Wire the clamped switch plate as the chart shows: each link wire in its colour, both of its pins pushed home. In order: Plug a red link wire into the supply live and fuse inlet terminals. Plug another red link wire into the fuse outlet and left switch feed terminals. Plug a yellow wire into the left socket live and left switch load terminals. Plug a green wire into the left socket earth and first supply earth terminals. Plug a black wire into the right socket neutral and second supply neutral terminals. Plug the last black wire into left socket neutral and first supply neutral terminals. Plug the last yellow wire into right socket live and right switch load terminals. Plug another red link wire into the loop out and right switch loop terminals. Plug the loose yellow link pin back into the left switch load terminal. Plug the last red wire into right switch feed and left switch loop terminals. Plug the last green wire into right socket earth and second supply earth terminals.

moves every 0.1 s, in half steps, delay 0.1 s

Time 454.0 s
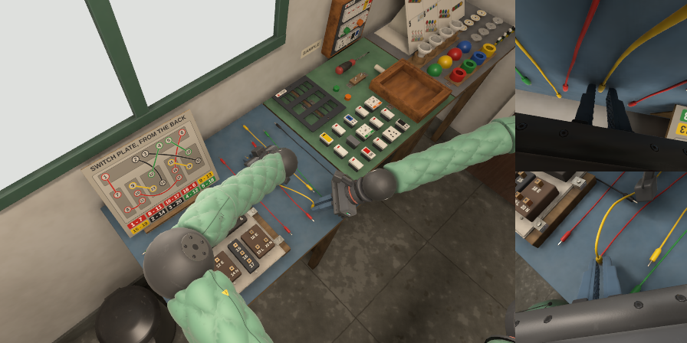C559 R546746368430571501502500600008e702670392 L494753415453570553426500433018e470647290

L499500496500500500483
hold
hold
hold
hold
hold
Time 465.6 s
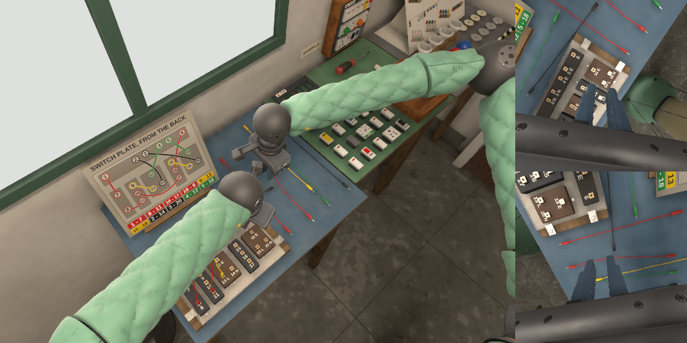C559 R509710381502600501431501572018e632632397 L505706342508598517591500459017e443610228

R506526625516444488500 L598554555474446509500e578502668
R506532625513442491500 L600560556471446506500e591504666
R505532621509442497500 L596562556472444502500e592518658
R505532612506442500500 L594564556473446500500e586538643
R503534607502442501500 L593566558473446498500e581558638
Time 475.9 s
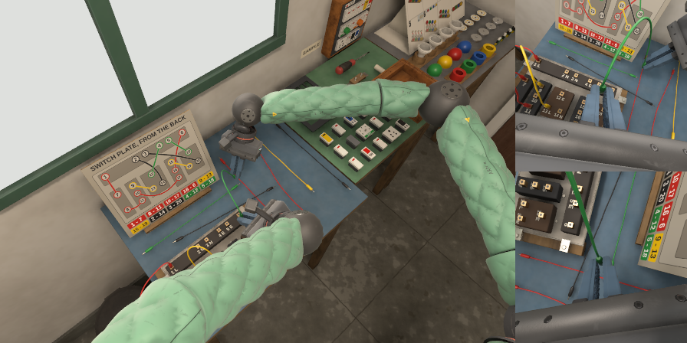C559 R483729378476585454411500546008e624669403 L489704335443571542560500580008e454595229

R471508384476544516500 L441584446500490500500e399634475
R475510392483540514500 L453596456500492500500e423622493
R479516404488532513500 L466598467500492500500e445608510
R485516420493526510500 L482586478502494501500e454608515
R489516440495520509500 L492570485500496500500e462594514
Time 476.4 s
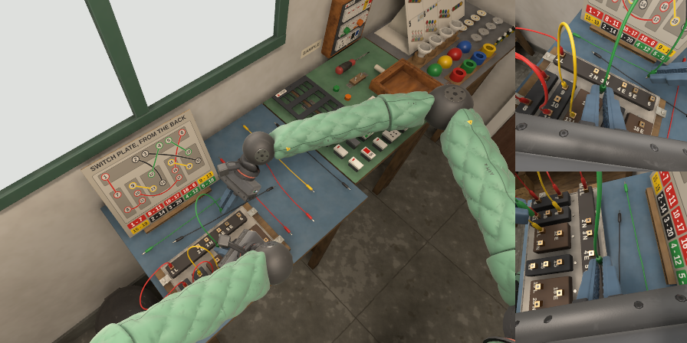C559 R476732352450573453432501573008e626670404 L476726324440571537553500585008e435623225

R495508467 L496538493500498500500
R501500490
R503496497500500500500
hold
hold
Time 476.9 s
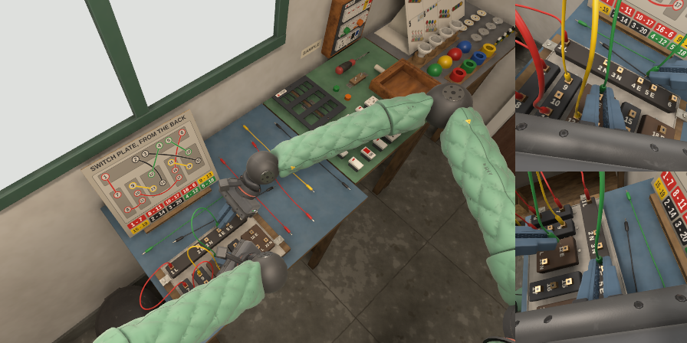C559 R475734346445571455437500578008e625669403 L475734323440571537552500586008e433629226

hold
hold
R502498501 L502498499
L504496499
hold
hold
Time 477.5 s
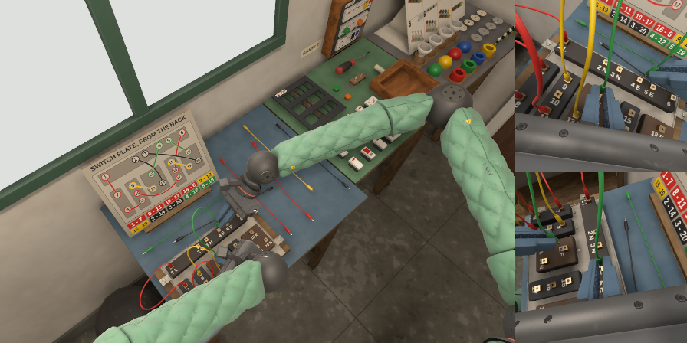C559 R475734346445571455437500578008e625669403 L476734323440571537552500585008e433629226

hold
L501498498
R501500498 L501502498
R503508497 L500508500
R503514497 L500514500
R501514498e488512498 L501514498
R501512498e490508499 L501514498
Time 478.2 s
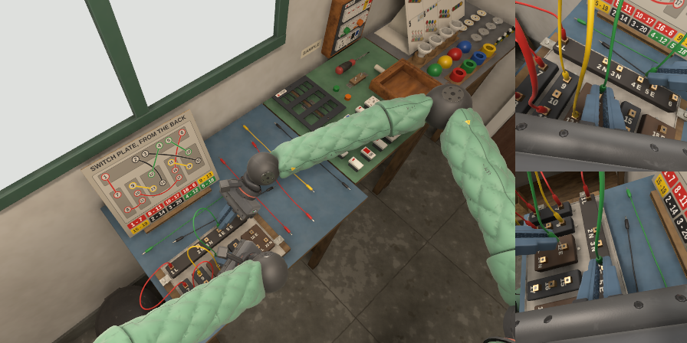C559 R475736346445571455437500578008e625670403 L476736324440571537552500585008e433631227

R501508498e492512500 L501512496
R502508499e492518500 L501508498
R501510498e489522501 L502508499
R501508498e490520499 L502508499
Re492512500
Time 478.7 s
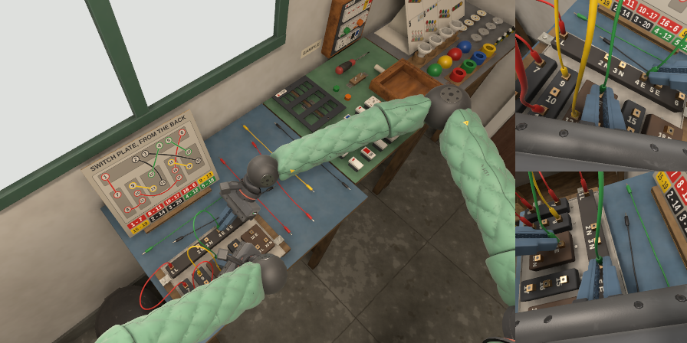C559 R475739346445570455437500578008e624671403 L476739324440571537552500586008e433633229

L501504498500500500500
hold
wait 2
L501500498
hold
L501502498
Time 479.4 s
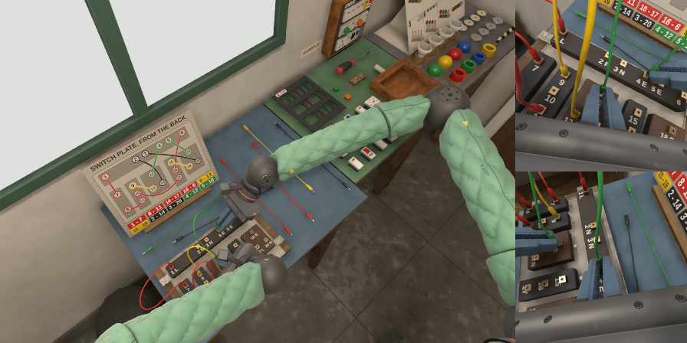C559 R475739346445570455437500578008e624671403 L476740324439570537552500586008e433634229

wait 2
R501508496 L501506498
R501514496 L501510498
R501518496 L500516500
R501522496 L500518500
R501524496 L500516500e499510510
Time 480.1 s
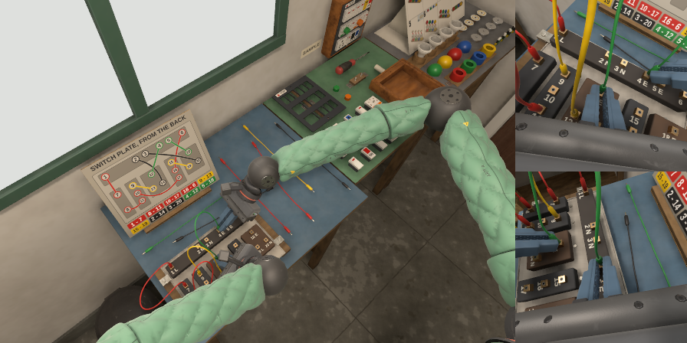C559 R475740346444570455437499578008e625672404 L476741324439570537552500586008e432635230

R499522496 L500516500
R499520496 L498518499
L498520499
hold
R501520496 L501520498
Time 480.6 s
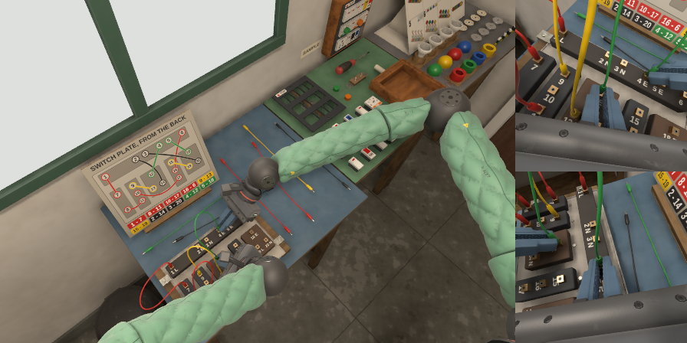C559 R475741346443569455437499578008e624673404 L476741324438569538552500586008e433635231

R502520499 L502518499
R502516499 L503514497
R502510499 L502508499
R501504496 L501502498
hold
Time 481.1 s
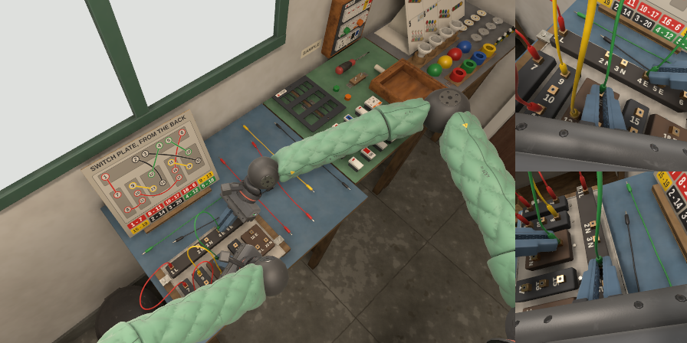C559 R475741346444569455437500578008e624673404 L476741324439570537552500586008e433635230

hold
hold
hold
R503508497
R503514497
R503516497
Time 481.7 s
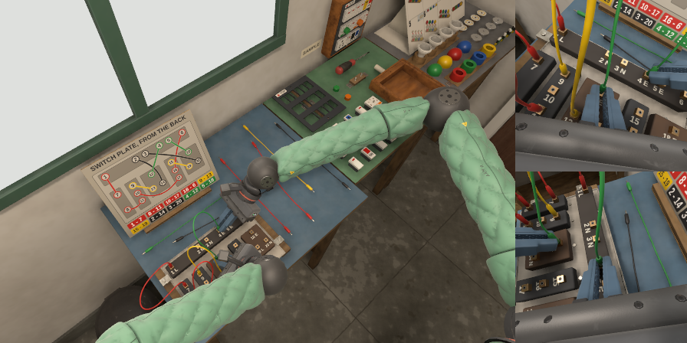C559 R475741346444570455437500578008e624673404 L476741324439570537552500586008e432634230

hold
R503510497
R503504497
hold
hold
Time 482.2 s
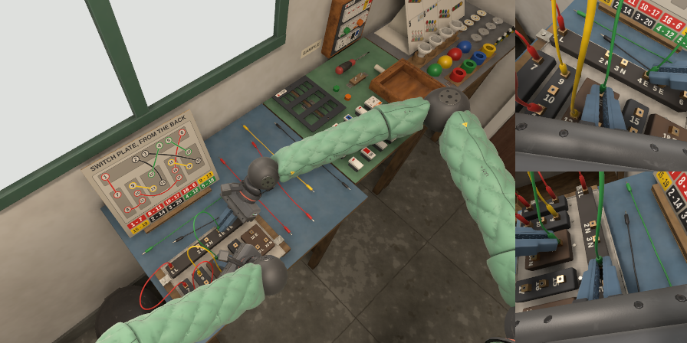C559 R475741346444570455437500578008e624673404 L476741324439570537552500586008e432634230

R501498498500500500500 L501498498500500500500
hold
hold
hold
R501496496
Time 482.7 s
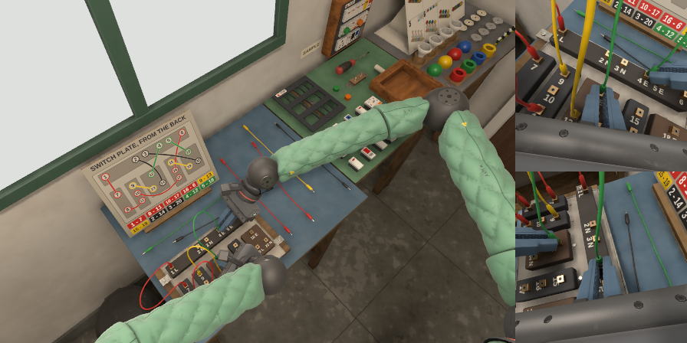C559 R475741346444570455437500578008e625673404 L476741324439570537552500586008e432634230

hold
hold
hold
R501496498500500500510 L501496498500500500510
hold
hold
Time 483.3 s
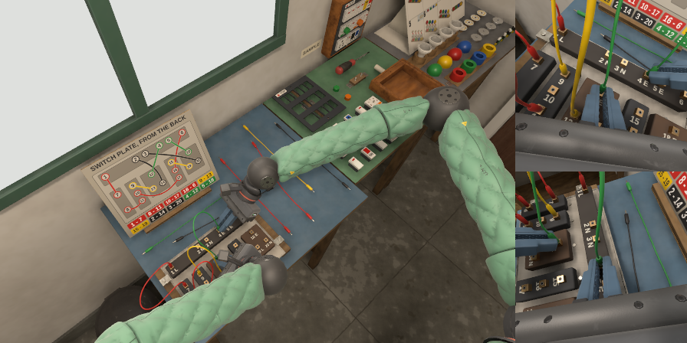C559 R475741346444570455437500578010e624672403 L475741324439570537552500586017e432634230

hold
R504498499 L503498497
R510490503501500498500 L510490495
R518478510 L518478489
R528460517 L531460482
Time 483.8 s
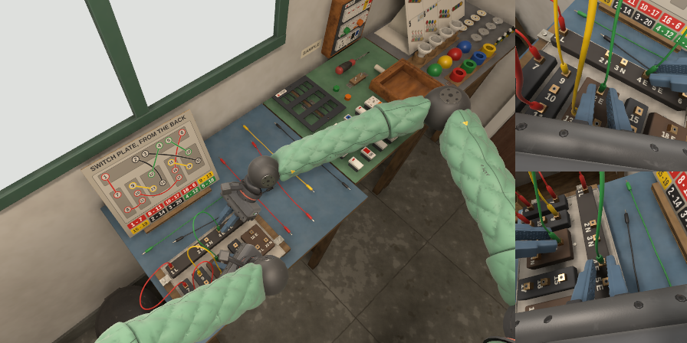C559 R477739348445571455437500578018e626671404 L477739323439571537552500586018e433633229

R537446524 L539444476e510470495
R543430532 L547430470e514458494
R546426535502502499503 L548422473500504500500e515454486
R542436534506510494500 L535412488500516500500e510454461
R536450532510518486500 L516404503500530500500e503456430
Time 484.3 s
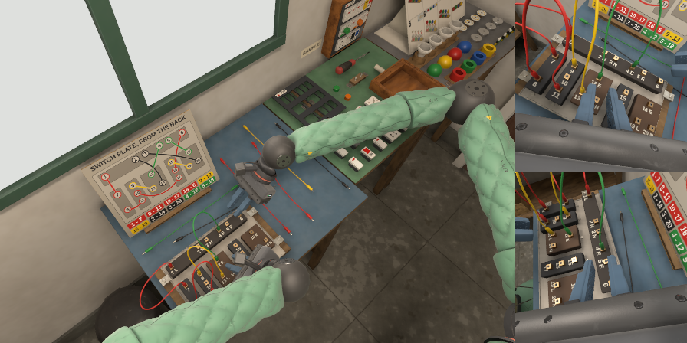C559 R487723356445572458440500580021e640663404 L488721317441570540556500583018e436621224

R534470527513524479500 L495406524502542501500e493466408
R532482531515530473500 L481410540500554500500e489480398
R533500535518532468500 L469426560497560497500e485500405
R536514540520530462500 L460444576495564496500e484512424
R538528541517524457500 L450472587491564495500e487516460
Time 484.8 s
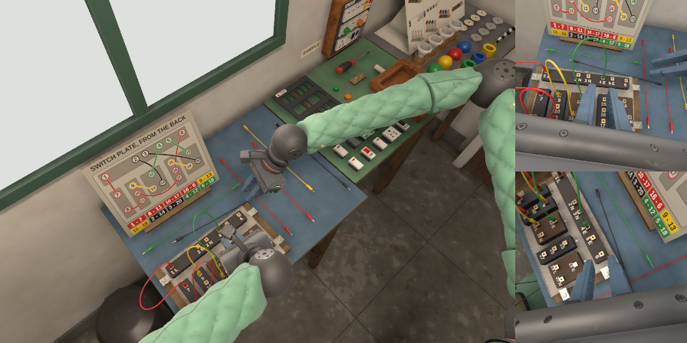C559 R496721365457588482461500592021e641644401 L483702329465572560587501550018e434616201

R539534543516520455500 L442490593485564493500e501496496
R535536542515512457500 L444506587481554494500e509490532
R532536539515506459500 L450512581480548496500e505504554
R533536535515502459500 L454522576478544497500e493532571
R532536533515496459500 L450530575475542499500e488552588
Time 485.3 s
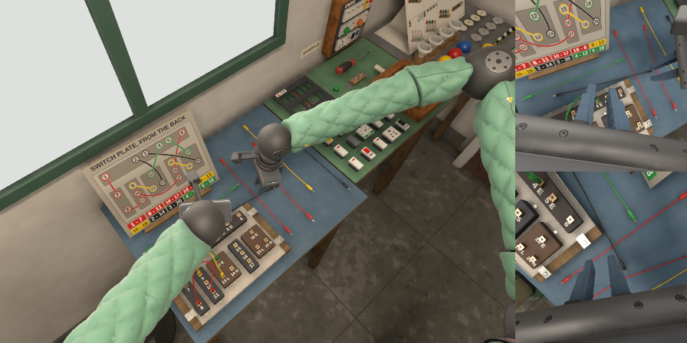C559 R505730376491600497471500596021e628635397 L469703351497583556600500504018e435616206

R533540537515492459500 L447536578472542502500
R530544538515490459500 L447544578469540505500
R530542538514488460500 L451546579469538507500
R528536532512488466500 L458540569470532508500
R523528526511488472500e444524493 L467532555477526508500
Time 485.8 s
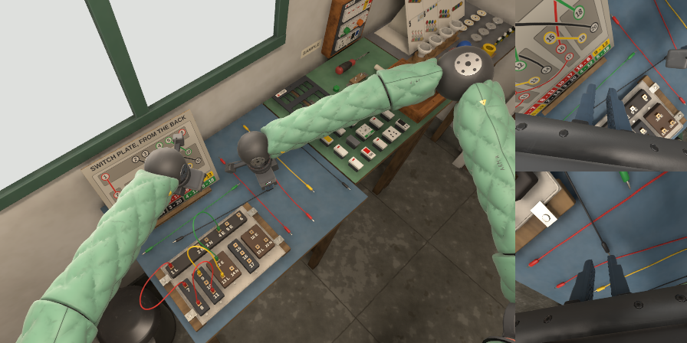C559 R512742386526596510463500593021e612634394 L455715372510595529595499470018e435630232

R515514513507492483500e463526499 L482516530488514507500
L495504509
hold
hold
R501510498509498484500e449522490 L501496498500500500500
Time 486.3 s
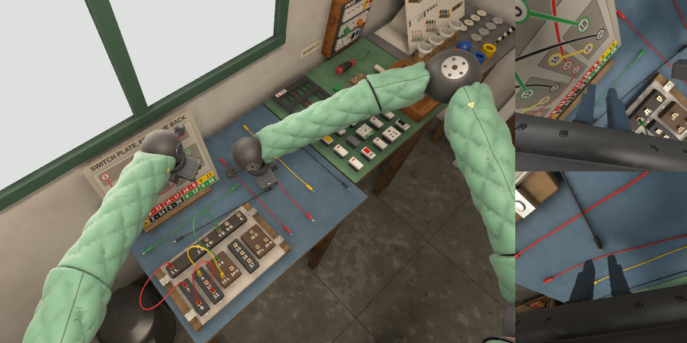C559 R514743387533593514459500591021e609635394 L453717375509597523593500464018e437632239

R500522500516496467500e416546487
R499532496520494456500e392554477 L498500499
R501532496520496456500
R504530495517496464500
R503520497513496477500
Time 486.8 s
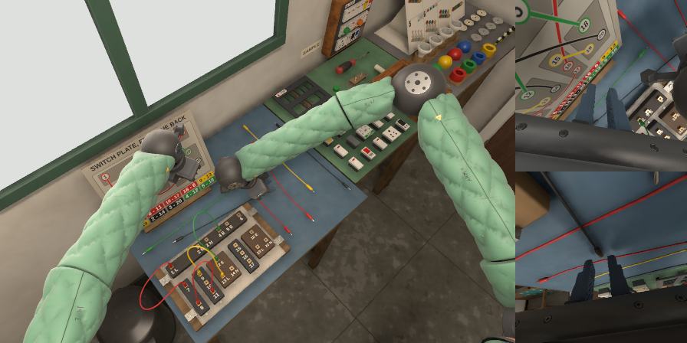C559 R514751387559575528456501590021e589643388 L452718376509597523593500464018e437633239

R503514497508498488500
R502508501
hold
R504502501500500500480
L502498501
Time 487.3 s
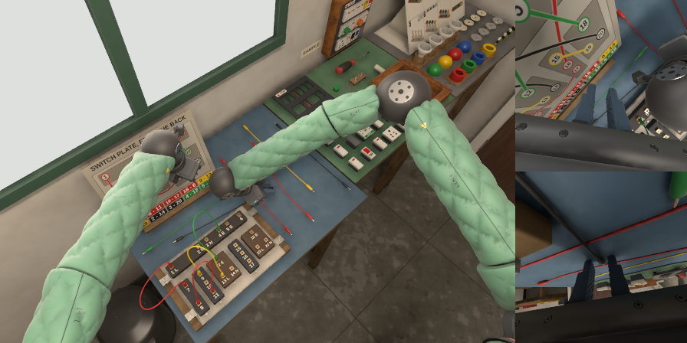C559 R514753387564570532456500590021e584644386 L452717375509597523593500464018e437633239

R502502501
hold
R502500501
R502490501
R503476503499498504500
R509466511494494513500 L506498500498504501500
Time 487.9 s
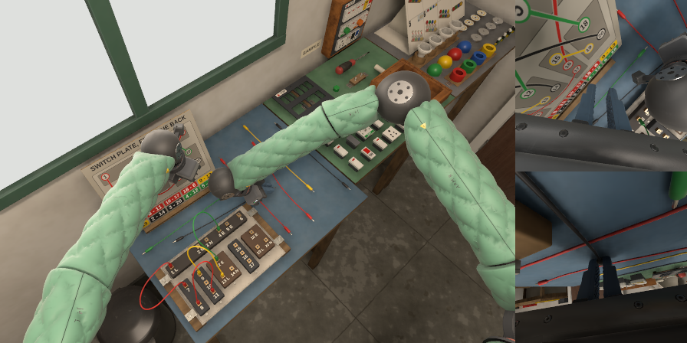C559 R514753387564570532455500590008e585643386 L452717376509597523593500464018e437633239

R518464522489490524500 L511502497493508504500
R523470534481488534500 L521510498488510507500
R524474545474486542500 L529518501485512508500
R526480552468484549500e644518548 L537528501483514509500
R527486554465486552500 L542534500480516511500
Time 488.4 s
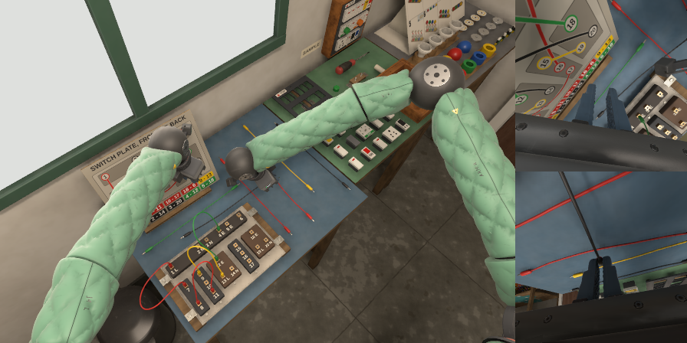C559 R518745395539588525447500585008e614640396 L456721376506599514590500457018e440632246

R526488558462490557500 L546538500477518514500e541510579
R528492559459496559500 L551540499474518515500e547510586
R528494559459500559500 L554542500474518515500e552512589
R527496556460506557500 L553542497476518516500
R525498554461512557500 L551540497478518516500
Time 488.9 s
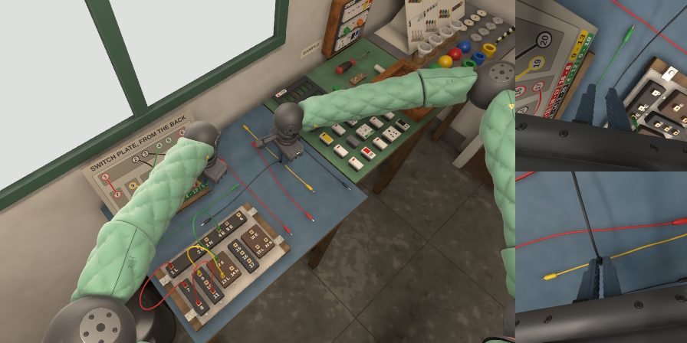C559 R525743410491599493442500581008e655656403 L469731376495600493582500443018e451631264

R523498553463516558500 L549540496478516516500
R523500549468518555500 L546536500480514517500
R521504542473518548500e566572491 L540532500483512516500
R515512532478518539500 L532526497486510510500
R511514526484516533500 L526520497491508510500
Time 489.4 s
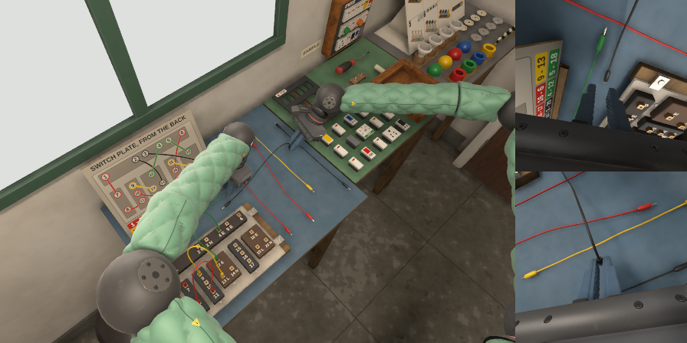C559 R531744423446579472454500589008e680674400 L481741377479595477574500433018e463633278

R506510514492510519500 L514510496
L506500495498502501500
R499496496 L499496496
hold
hold
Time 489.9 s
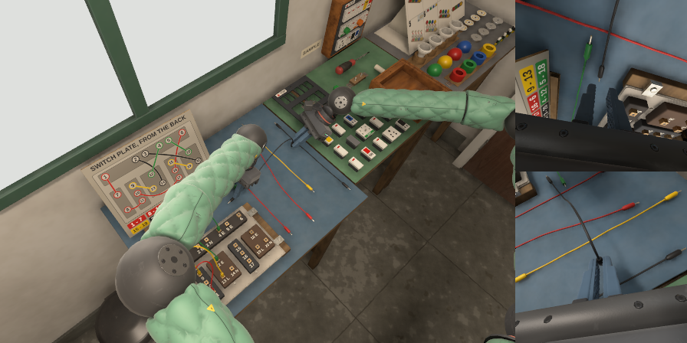C559 R532746426435571472460500591008e684678399 L483744376476594474572500431018e465634281

hold
hold
hold
L499496496
hold
